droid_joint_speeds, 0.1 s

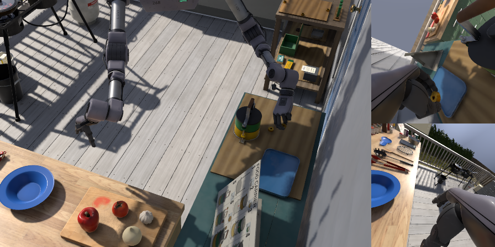R joints 53 6 33 -20 -109 142, 576 -419 260, 13 -3 -99, -84 -53 -9, 96, tips 15 -12 123, 26 105 124, 5 106 125, -16 106 122, -40 102 103. L joints 6 32 85 53 -49 -64, 535 460 167, 33 24 -91, -70 71 -7, 21, tips 14 -28 125, 22 -64 125, 5 -64 126, -12 -43 56, -28 -40 51. Torso joints 708. Base. Camera 1768 -183 1500, -70 11 -71, 15 99 1

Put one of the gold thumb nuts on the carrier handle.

[0.02, 0.01, -0.02, 0.00, 0.01, 0.00, 0.00, 0.000, 0.000, 0.000, 0.000, 0.000, 0.000, 0.000, 0.000, 0.000, 0.000, 0.000, 0.000, 0.000, 0.000, 0.000, 0.01, -0.01, 0.00, -0.01, 0.00, 0.00, 0.94, 0.000, 0.000, 0.000, 0.000, 0.000, 0.000, 0.000, 0.000, 0.000, 0.000, 0.000, 0.000, 0.000, 0.000, 0.000, 0.000, -0.008, -0.242, -0.01]
